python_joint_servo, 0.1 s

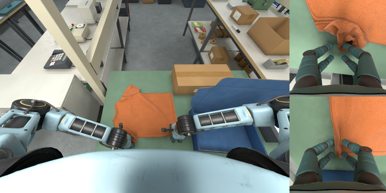R joints 64 52 -122 127 -140 63 -87, 239 -176 26, 0 0 -100, 100 0 0, 19, tips 19 -18 131, 19 18 131, -19 17 131, -19 -17 131. L joints 52 39 -118 128 -147 74 25, 186 111 22, 0 1 -100, 17 -99 -1, 22, tips 19 19 131, 19 -19 131, -19 -19 131, -19 19 131. Torso joints 811. Base. Head 0 60. Camera 119 0 694, 50 0 -87, 0 -100 0
right.servo_j([1.111, 0.915, -2.128, 2.223, -2.448, 1.105, -1.522])
right.gripper.move(0.019)
right.move_thumb(0.019, -0.018, 0.131)
right.move_index(0.019, 0.018, 0.131)
right.move_middle(-0.019, 0.017, 0.131)
right.move_ring(-0.019, -0.017, 0.131)
left.servo_j([0.913, 0.688, -2.054, 2.227, -2.567, 1.297, 0.430])
left.gripper.move(0.022)
left.move_thumb(0.019, 0.019, 0.131)
left.move_index(0.019, -0.019, 0.131)
left.move_middle(-0.019, -0.019, 0.131)
left.move_ring(-0.019, 0.019, 0.131)
torso.move(0.811)
base.move(0.000, 0.000, 0.000)
head.move(0.000, 1.050)

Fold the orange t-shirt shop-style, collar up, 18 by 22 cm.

right.servo_j([1.100, 0.907, -2.130, 2.210, -2.458, 1.100, -1.515])
right.gripper.move(0.020)
right.move_middle(-0.019, 0.018, 0.132)
right.move_ring(-0.019, -0.018, 0.132)
left.servo_j([0.908, 0.693, -2.059, 2.217, -2.587, 1.279, 0.429])
left.move_thumb(0.019, 0.020, 0.131)
head.move(-0.002, 1.049)
